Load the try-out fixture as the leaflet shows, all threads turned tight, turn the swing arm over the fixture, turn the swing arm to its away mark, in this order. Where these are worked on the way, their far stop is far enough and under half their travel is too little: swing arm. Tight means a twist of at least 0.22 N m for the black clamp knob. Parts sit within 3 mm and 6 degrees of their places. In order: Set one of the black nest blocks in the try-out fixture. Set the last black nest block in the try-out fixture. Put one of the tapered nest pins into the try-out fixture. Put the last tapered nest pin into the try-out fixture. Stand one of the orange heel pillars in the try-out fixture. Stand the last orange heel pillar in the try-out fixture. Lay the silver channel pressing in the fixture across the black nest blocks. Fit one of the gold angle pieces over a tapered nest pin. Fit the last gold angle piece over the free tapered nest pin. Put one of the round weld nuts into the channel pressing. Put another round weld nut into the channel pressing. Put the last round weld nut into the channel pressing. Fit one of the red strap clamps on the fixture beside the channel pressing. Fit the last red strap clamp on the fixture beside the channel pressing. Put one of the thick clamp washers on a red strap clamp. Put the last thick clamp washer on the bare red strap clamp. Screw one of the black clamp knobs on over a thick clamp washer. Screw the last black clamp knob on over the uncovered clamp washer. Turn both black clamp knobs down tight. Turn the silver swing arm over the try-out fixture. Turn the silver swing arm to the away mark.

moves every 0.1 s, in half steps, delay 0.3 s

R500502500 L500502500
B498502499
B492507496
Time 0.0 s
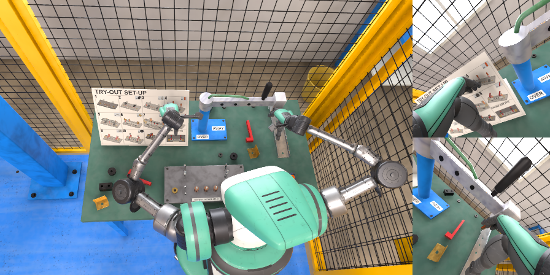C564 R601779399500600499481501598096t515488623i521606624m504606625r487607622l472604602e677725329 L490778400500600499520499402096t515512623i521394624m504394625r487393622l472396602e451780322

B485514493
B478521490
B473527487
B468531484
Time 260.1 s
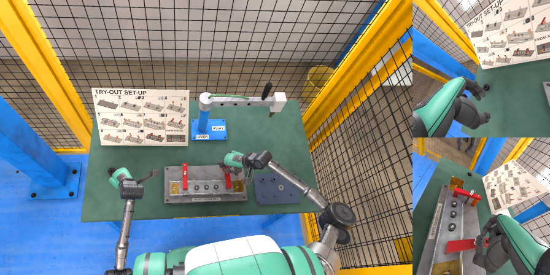C564 R550806356496600494410499543011t518529607i518564608m507544565r490542558l478541553e637749294 L447791333500600500563500422033t515477625i523429625m506429626r490460566l479461559e451787242

hold
R500502497
R501502498
R503504500
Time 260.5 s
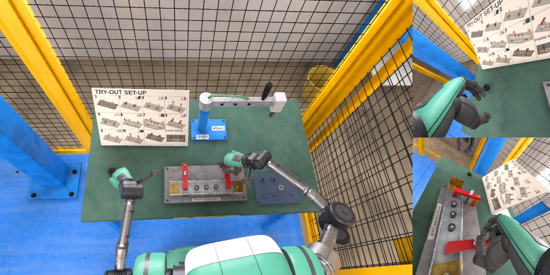C564 R550806356496600494410499543011t517529607i518564608m507544565r490542558l478541553e636749294 L447791333500600500563500422033t515477625i523429625m506429626r490460566l479461559e451787242

hold
R502504501
R499504502
R497504500
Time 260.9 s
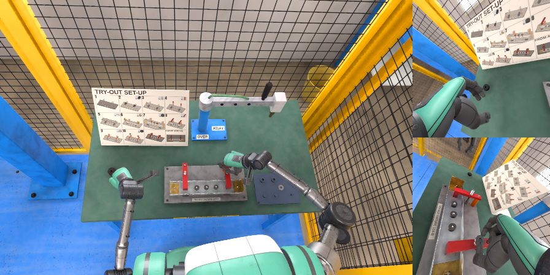C564 R550806356496600494410499543011t517529607i518564608m507544565r490542558l478541553e637749294 L447791333500600500563500422033t515477625i523429625m506429626r490460566l479461559e451787242

hold
R500504500
hold
hold
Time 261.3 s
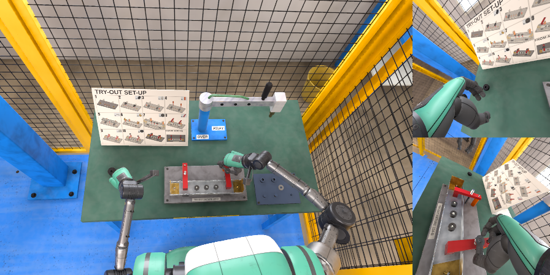C564 R550807356496600494410499543011t517529607i518564608m507544565r490542558l478541553e636749294 L447791333500600500563500422033t515477625i523429625m506429626r490460566l479461559e451787242

hold
R500514500
R500524500
R498524499
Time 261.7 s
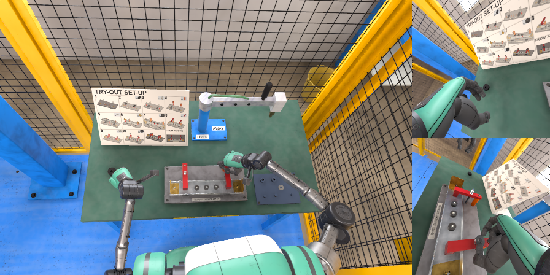C564 R550807356496600494410499543011t517529607i518564608m507544565r490542558l478541553e636749294 L447791333500600500563500422033t515477625i523429625m506429626r490460566l479461559e451787242

R500518500t500503499i500498499
R500510500t500501500i500499500
Rt500499500i500501500
Ri500502500
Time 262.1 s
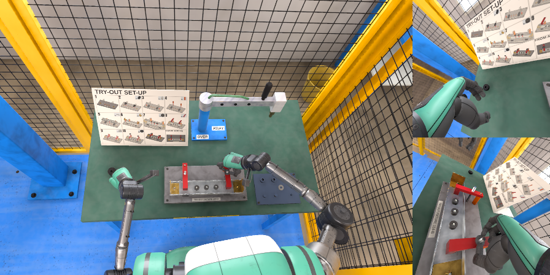C564 R550811356496600494410499543011t517529607i518564608m507544565r490542558l478541553e636750294 L447791333500600500563500422033t515477625i523429625m506429626r490460566l479461559e451787242

Rt500497500i500503500
Rt500497501i500503500
Rt499494500i499505500m500500501r500500501l500500501
Rt499494500m500499505r500498503l501498503
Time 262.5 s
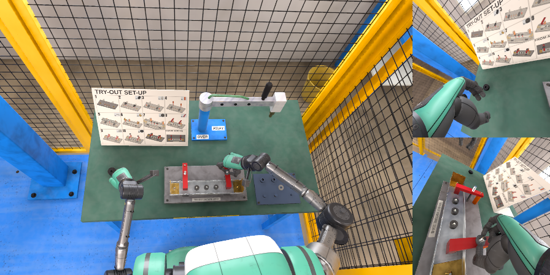C564 R550811356496600494410499543013t517528606i518566608m507544565r490542558l478541553e635751294 L447791333500600500563500422033t515477625i523429625m506429626r490460566l479461559e451787242

Rm500500506r500497504
Rt500499500m500500506r500498504l501498503
Rt500502500m500500504l500500502
Rr500500502l500500502
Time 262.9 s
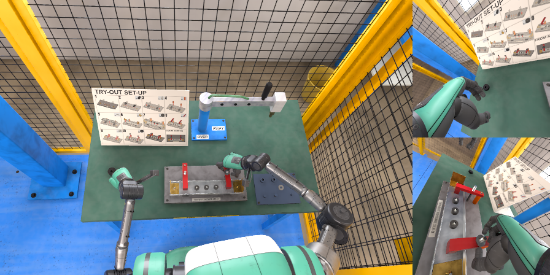C564 R550811356496600494410499543021t516522606i517571608m507544568r490541560l479539555e635751294 L447791333500600500563500422033t515477625i523429625m506429626r490460566l479461559e451787242

Rm500500502r500500502l500500502
hold
Rr500501501l500500501
R500498500t500498500i500501500r500501501l500501501
R503474500
R510452498500498500500i500501500
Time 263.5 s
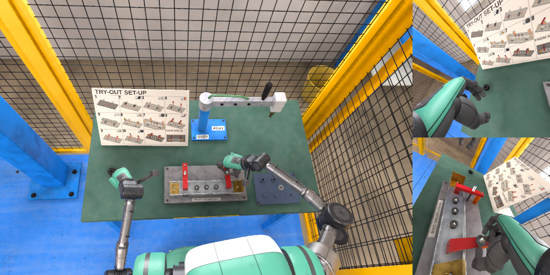C564 R550811356496600494410499543020t516523606i517571608m507544574r490539565l479538558e635751294 L447791333500600500563500422033t515477625i523429625m506429626r490460566l479461559e451787242

R540460489500496497500r500500501
R578484481500494497500
R607506476497492500500
R621522475497492503500
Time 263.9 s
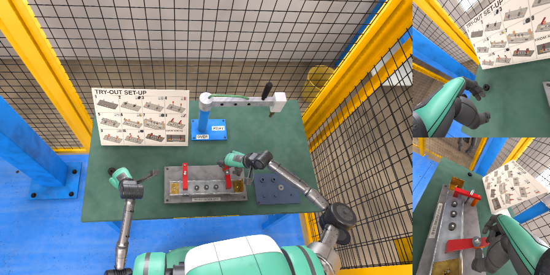C564 R552805356496600494409499542022t516521606i517572608m507544574r490540566l479539559e637749293 L447791333500600500563500422033t515477625i523429625m506429626r490460566l479461559e451787242

R626528479499494502500e550472442
R626530481500492500500e539472449
R624534484501490498500e528478459
R622538486503488497500
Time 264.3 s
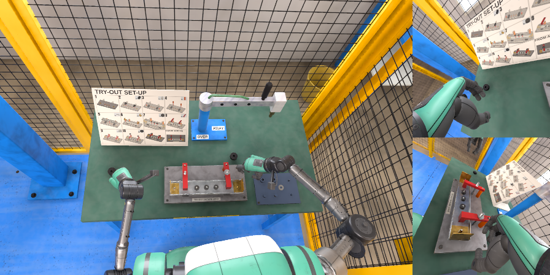C564 R579807350496600493407499537022t516521606i517572608m507544574r490540566l479539559e651743280 L447791333500600500563500422033t515477625i523429625m506429626r490460566l479461559e451787242

R617548487505482497500
R608554487508478496500
R577558491505482497500
R543554494504488498500
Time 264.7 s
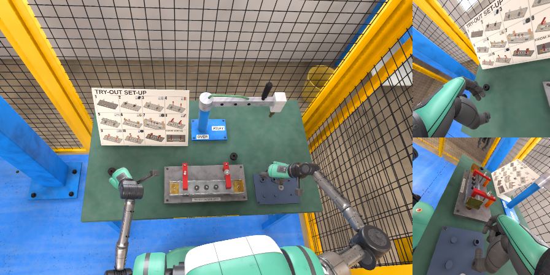C564 R605815348497600496404498528022t516521606i517572608m507544574r490540566l479539559e656740272 L447791333500600500563500422033t515477625i523429625m506429626r490460566l479461559e451787242

R518536500
R504516501501498498500
R500504500
hold
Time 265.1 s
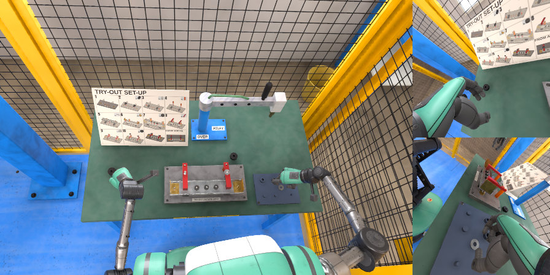C564 R617825347498600500402498518022t516521606i517572608m507544574r490540566l479539559e655743272 L447791333500600500563500422033t515477625i523429625m506429626r490460566l479461559e451787242

hold
hold
R500520500
R500536500
R498534499
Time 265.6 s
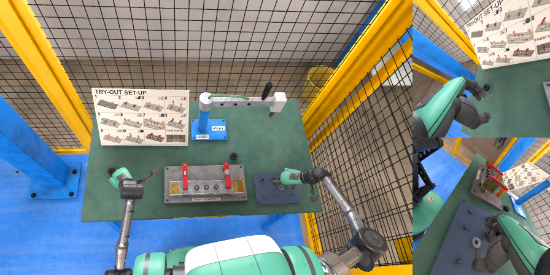C564 R617825347498600500402498518022t516521606i517572608m507544574r490540566l479539559e655743272 L447791333500600500563500422033t515477625i523429625m506429626r490460566l479461559e451787242

R500522500
R500512500
hold
Ri499501501
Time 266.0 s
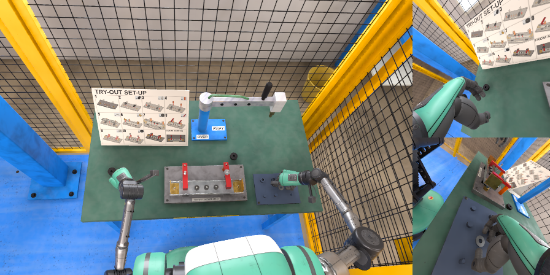C564 R617831347498600500402498518022t516521606i517572608m507544574r490540566l479539559e653746273 L447791333500600500563500422033t515477625i523429625m506429626r490460566l479461559e451787242

Rt501503500i500498501
Rt501508500i501492501
Rt501512500i501489501
Rt500501500i500499500m500500499r500500499
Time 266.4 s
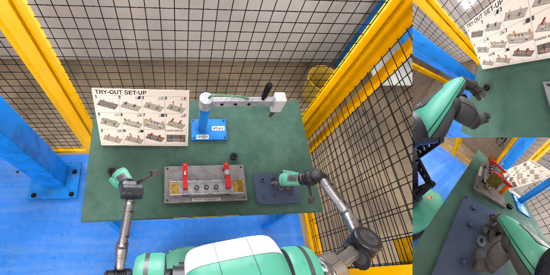C564 R617831347498600500402498518022t516521606i517571607m507544574r490540566l479539559e653746273 L447791333500600500563500422033t515477625i523429625m506429626r490460566l479461559e451787242

Rt500501499i500500499m500500497r500500497l500500498
hold
Rt500502500i500498500m500500497r500500497l501500497
Rm500500497r500500497
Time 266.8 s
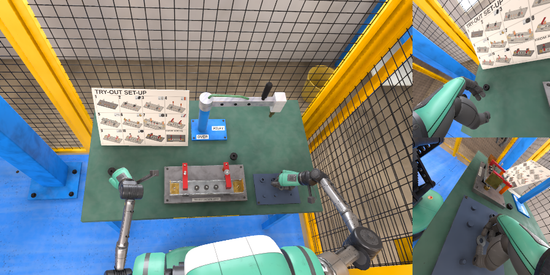C564 R617831347498600500402498518012t517528606i518566607m507544573r490540565l479539559e653746273 L447791333500600500563500422033t515477625i523429625m506429626r490460566l479461559e451787242

Rt500502500i500497500m500500497r500500497l501501498
Rt500503500m500500497r500500497l500500498
Rm500500497r500501498l500500498
R500504500m500500497l500501498
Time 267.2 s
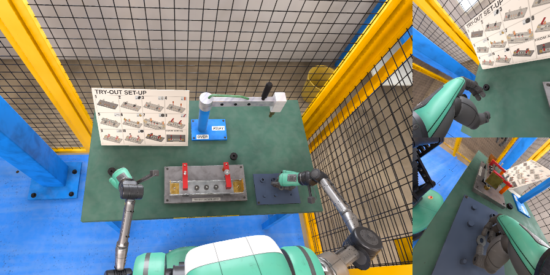C564 R617831347498600500402498518011t517528606i518565607m507544570r490540562l479539556e653746273 L447791333500600500563500422033t515477625i523429625m506429626r490460566l479461559e451787242

R500500500
R497490500t501503499r499501499
R487472503
R472456506
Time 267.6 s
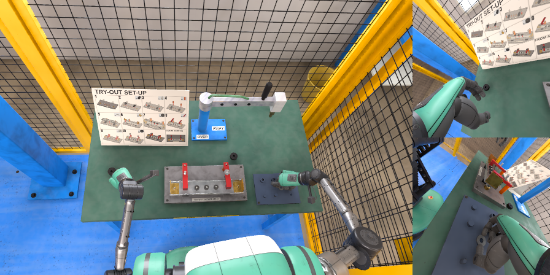C564 R617831347498600500402498518011t517529606i518565607m507544566r491541559l479541553e653746273 L447791333500600500563500422033t515477625i523429625m506429626r490460566l479461559e451787242

R438444509t500504499i500496499r500501499
R405438513
R385440515500500503500e493488525
R379446512
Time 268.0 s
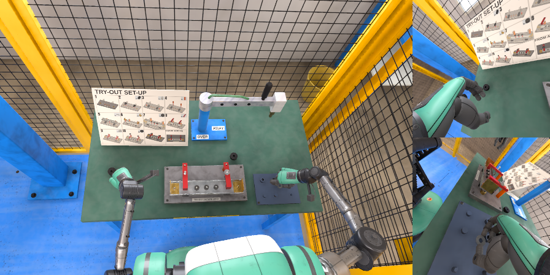C564 R612824348499600500402499518011t518529606i518565607m507544566r490541559l479541553e654744272 L447791333500600500563500422033t515477625i523429625m506429626r490460566l479461559e451787242

R377452508
R375458504499500502500
R374462503
R374468503
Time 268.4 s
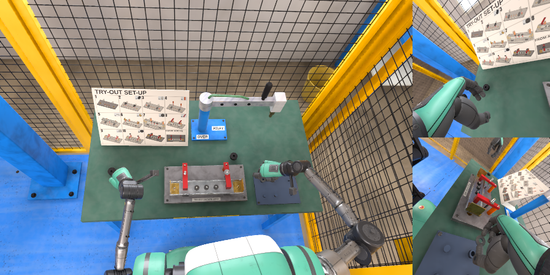C564 R588811350498600500402498518011t517529607i518564608m507544566r490542558l479541553e653742277 L447791333500600500563500422033t515477625i523429625m506429626r490460566l479461559e451787242

R373474505e449510559
R370476505
R370480508
R370486508502498501500
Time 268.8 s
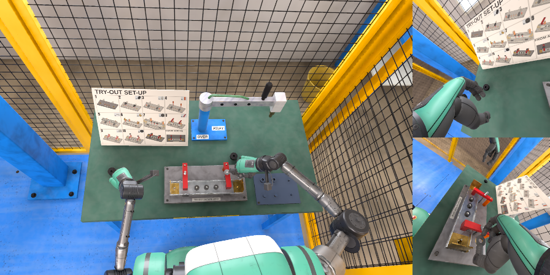C564 R560803350498600499402499518011t517529607i518564608m507544566r490542558l479541553e644746287 L447791333500600500563500422033t515477625i523429625m506429626r490460566l479461559e451787242

R370492508
R370498508501500498500e403502553
R376504507e399498544
R388510504
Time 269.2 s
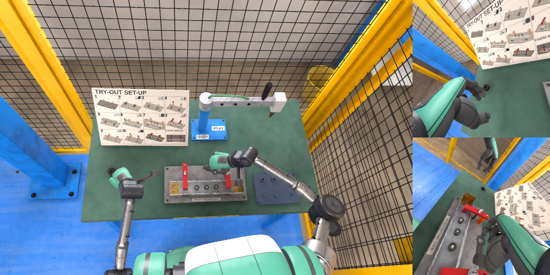C564 R532799351499600499401499517011t517529607i518564608m507544566r490542558l479541553e628749300 L447791333500600500563500422033t515477625i523429625m506429626r490460566l479461559e451787242

R423524502
R460534501
R486526501
R497514500
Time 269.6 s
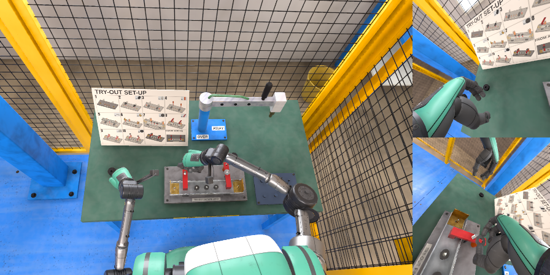C564 R505800352501600500401501517011t517529607i518564608m507544566r490542558l479541553e603750310 L446791333500600500563500422033t515477625i523429625m506429626r490460566l479461559e451787242

hold
hold
hold
R500506500494502501500
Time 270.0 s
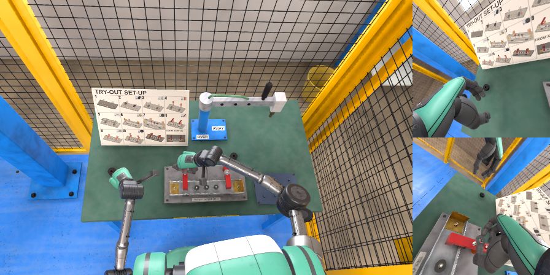C564 R503804352500600500401500517011t517529607i518564608m507544566r490542558l479541553e601752310 L447791333500600500563500422033t515477625i523429625m506429626r490460566l479461559e451787242

R502510501490500500500
R502512501490500500500
R500510500493500499500
R503508500
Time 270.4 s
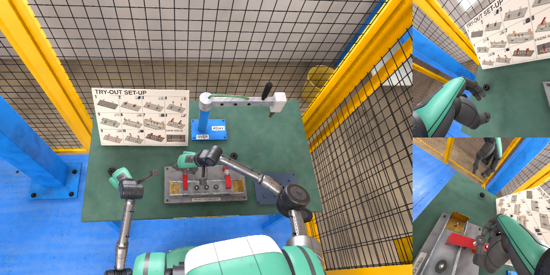C564 R503805352500600497402501517011t517529607i518564608m507544566r490542558l479541553e600752310 L447791333500600500563500422033t515477625i523429625m506429626r490460566l479461559e451787242

hold
R502504501
R500502503
R499502502
